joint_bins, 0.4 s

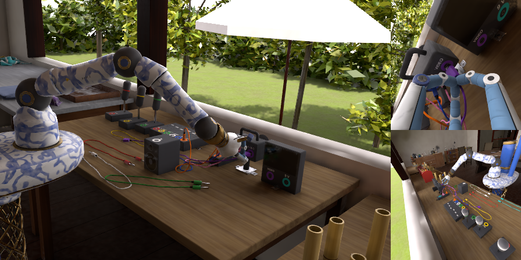R joints 46 62 -6 71 -90 -42 -120, 636 -440 859, 82 0 -57, -57 -4 -82, 1, tips 0 -6 131, 9 4 133, -9 4 133. Torso joints 514. Base. Camera -425 -1255 1376, 67 68 -31, 72 -69 5

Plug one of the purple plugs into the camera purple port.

127 129 129 127 129 130 128 0 128 128 128 128 128 128 128 128 128 128 128 128 128
